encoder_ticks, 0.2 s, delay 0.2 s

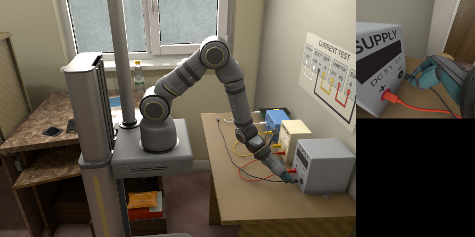R joints 9 40 0 124 53 -44 40, 501 -164 39, 68 -5 -73, -5 -100 2, 0, tips 13 31 103, 13 49 104, 6 37 53. Torso joints 573. Base. Camera 78 -905 693, 5 88 -47, 100 -7 -3
2152,2499,2049,3457,2648,1551,2505,0,13,31,103,13,49,104,6,37,53,573,0,0,2048

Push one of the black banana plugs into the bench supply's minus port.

2154,2507,2049,3445,2637,1551,2511,0,15,49,95,17,31,95,6,37,53,573,0,0,2048
